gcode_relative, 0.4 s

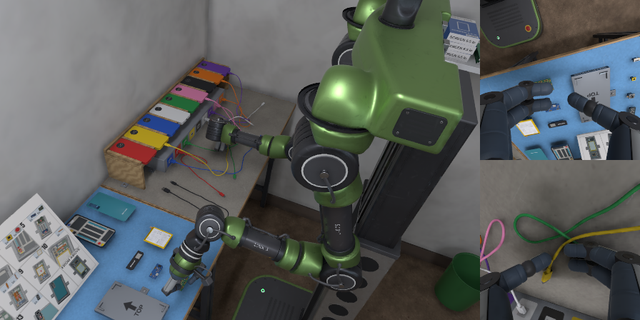R 509 -391 6, 7 -34 -94, 2 94 -34, 17, tips 0 -19 129, 12 13 128, -12 17 129. L 327 331 122, 8 1 -100, 34 94 4, 18, tips 0 18 129, 12 -17 131, -12 -17 131. Base. Camera 76 764 1063, 21 -70 -68, -92 -37 9

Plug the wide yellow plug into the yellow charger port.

T1 G91 G1 X5.7 Y-0.4 Z13.8 A1.9 B-0.2 C-0.4 S14.2
T1 M100 (thumb) 0.0 4.6 -1.6
T1 M100 (index) 0.0 -10.5 -1.8
T1 M100 (middle) 0.0 -6.3 -1.3
T2 G91 G1 X0.0 Y0.0 Z0.0 A0.0 B0.0 C0.0 S18.3
